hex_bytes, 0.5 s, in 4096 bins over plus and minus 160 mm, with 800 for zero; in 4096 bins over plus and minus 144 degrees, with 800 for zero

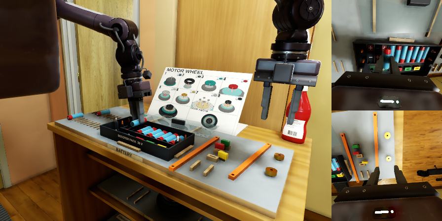R 249 124 436, 0 100 0, 81 0 -59, 40. L -85 213 663, 16 98 -12, 79 -20 -57, 17. Base. Camera 280, 1 26 96, 100 -3 0

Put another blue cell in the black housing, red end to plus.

7FF7FA7FD800800800A268048048337FD7FC800FFF800800800
